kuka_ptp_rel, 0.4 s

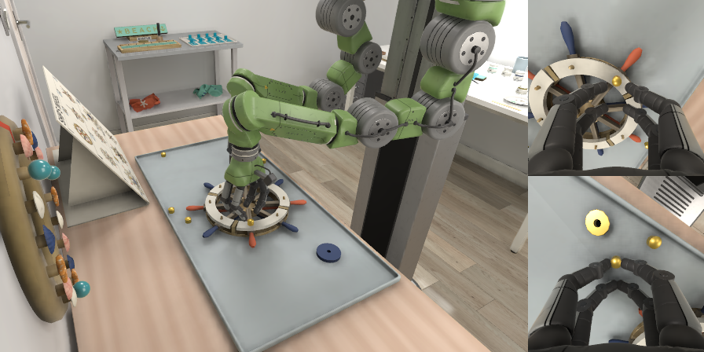R joints 3 -39 74 76 124 143 1, 402 -214 20, 0 0 -100, -50 87 0, 10, tips 18 -13 146, 18 14 146, -18 7 146, -18 -4 146. L joints -15 1 74 31 129 135 -21, 545 77 71, 0 0 -100, 97 25 0, 24, tips 19 20 146, 18 -20 147, -18 -19 147, -18 19 146. Torso joints 662. Base. Camera 881 723 630, -43 -72 -54, -87 50 3

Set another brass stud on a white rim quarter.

R: PTP_REL {A1 -2.01, A2 -2.94, A3 9.84, A4 -3.27, A5 -6.56, A6 8.16, A7 -4.54}
R: GRIP(0.0)
R: SET_thumb({thumb_x 0.0, thumb_y -5.8, thumb_z 2.5})
R: SET_index({index_x 0.0, index_y 9.2, index_z 4.4})
R: SET_middle({middle_x 0.0, middle_y 8.4, middle_z 4.8})
R: SET_ring({ring_x 0.0, ring_y -9.0, ring_z 5.0})
L: PTP_REL {A1 2.86, A2 7.09, A3 -5.03, A4 -3.72, A5 1.84, A6 -2.76, A7 -4.76}
